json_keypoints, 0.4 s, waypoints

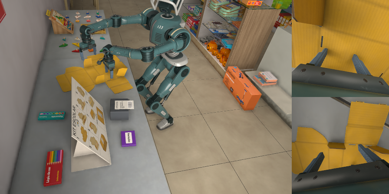R 631 -118 98, -2 0 -100, -93 -36 2, 108. L 536 58 15, 1 0 -100, 7 -100 0, 79. Base. Camera 987 1356 972, -40 -65 -65, -88 47 7
{"right": {"points": [633.3, -117.4, 218.2, 691.0, -94.5, 97.1, 571.6, -140.9, 99.2]}, "left": {"points": [534.7, 57.5, 134.8, 539.5, 7.9, 14.8, 532.4, 107.1, 14.7]}, "base": [0.0, 0.0, 0.000]}

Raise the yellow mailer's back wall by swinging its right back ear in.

{"right": {"points": [633.9, -118.2, 174.7, 695.1, -114.4, 53.2, 567.2, -121.9, 56.2]}, "left": {"points": [535.4, 58.9, 116.7, 539.7, 9.2, -3.2, 532.6, 108.6, -3.3]}, "base": [0.0, 0.1, 0.000]}
